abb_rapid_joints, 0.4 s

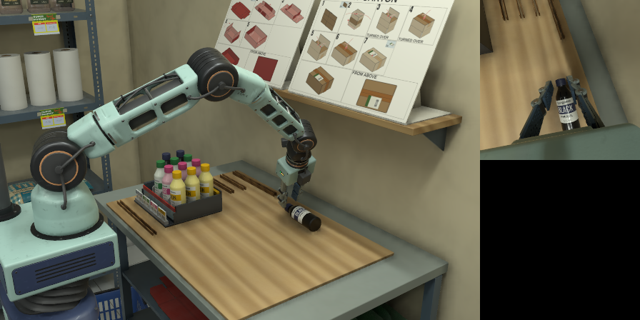R joints 17 60 21 73 18 38 -111, 705 78 75, 25 45 -86, 97 -6 25, 36. Torso joints 437. Base. Camera -231 -1043 726, 53 78 -34, 83 -56 -1
MoveAbsJ [16.8,60.3,20.9,73.5,18.1,37.7,-111.2], vmax, fine, tool0;
g_MoveTo 36.1;
Set_torso [437.4];
Set_base [0.0,0.0,0.0];

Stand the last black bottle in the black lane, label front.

MoveAbsJ [15.7,64.3,20.9,70.7,17.7,36.2,-111.6], vmax, fine, tool0;
g_MoveTo 42.1;
Set_base [0.0,0.2,0.0];
